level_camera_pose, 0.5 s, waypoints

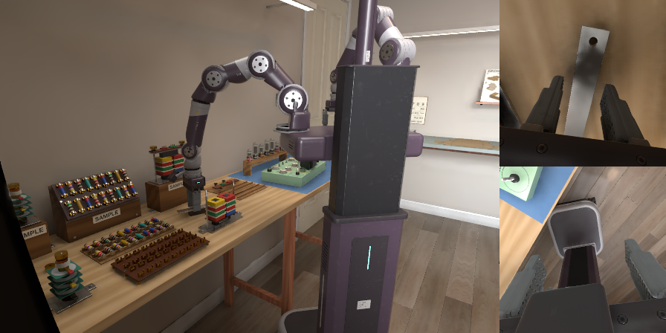R 394 195 1428, 0 100 0, 99 0 15, 94. L -218 461 1140, 0 100 0, -53 0 85, 44. Base. Camera 498, 0 26 97, 100 0 0
R598549607500600500599500515094 L446615535500600500447500585044 B500500500

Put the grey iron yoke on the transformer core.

L445617535
